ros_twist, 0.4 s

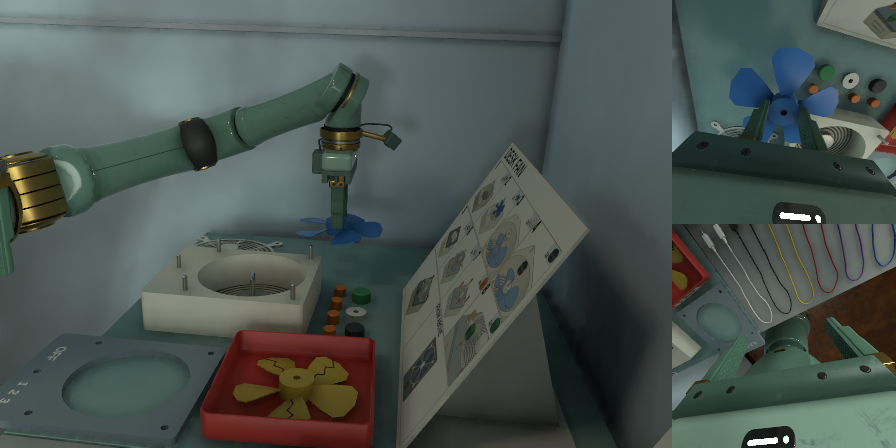R 440 -86 1015, 0 0 -100, 0 -100 0, 110. L 517 555 898, 1 1 -100, 26 -97 -1, 40. Base. Camera 861 -351 1205, -34 89 -31, 93 37 3

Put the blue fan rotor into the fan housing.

right_twist: {linear: {x: 0.000, y: 0.000, z: 0.000}, angular: {x: 0.00, y: 0.00, z: 0.00}}
right_gripper: {position: 0.110}
left_twist: {linear: {x: -0.099, y: -0.202, z: 0.008}, angular: {x: 0.00, y: 0.00, z: 0.00}}
left_gripper: {position: 0.030}
cmd_vel: {linear: {x: 0.000, y: 0.000}, angular: {z: 0.000}}
